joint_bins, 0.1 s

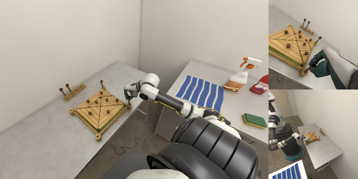R joints -9 50 125 45 -61 17, 422 -319 980, 7 12 -99, 97 21 10, 0, tips 15 39 124, 23 51 126, 7 53 125, -10 43 56, -22 42 51. Torso joints 427. Base. Head -40 46. Camera 54 -57 1530, 53 -44 -72, -64 -77 0

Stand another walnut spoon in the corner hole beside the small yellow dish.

128 125 127 127 128 125 1 128 128 128 128 128 128 128 128 128 128 128 128 128 128 128 128 128 128 128 128 128
